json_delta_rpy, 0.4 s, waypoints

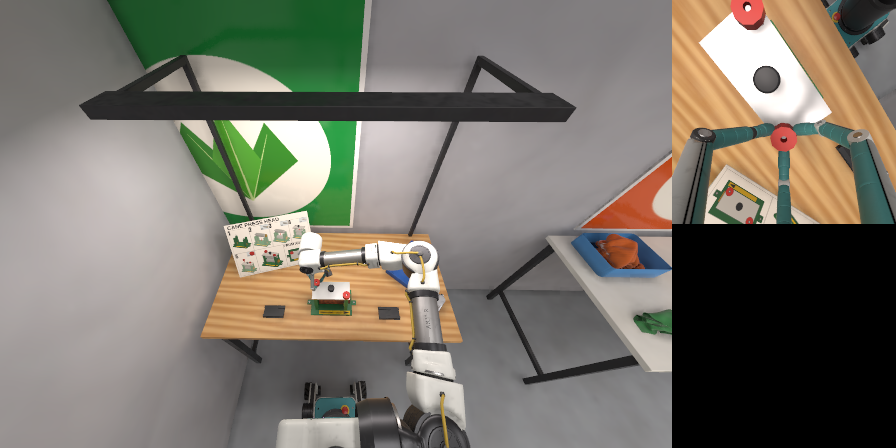R 532 78 164, 0 0 -100, -37 93 0, 27, tips 0 -20 199, 17 10 198, -18 10 199. Base. Camera 60 -5 1114, 66 -1 -76, -2 -100 0

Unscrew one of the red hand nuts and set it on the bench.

{"arm": {"position": {"x": 0.8, "y": 0.9, "z": 0.3}, "rotation": {"roll": -0.4, "pitch": 0.0, "yaw": 65.4}, "grip": 0.07, "thumb": {"thumb_x": 0.0, "thumb_y": 14.0, "thumb_z": -4.1}, "index": {"index_x": -16.6, "index_y": -10.3, "index_z": -6.9}, "middle": {"middle_x": 19.2, "middle_y": -11.7, "middle_z": -6.9}}, "base": {"forward": 0.6, "left": 0.0, "turn_left": 0.0}}
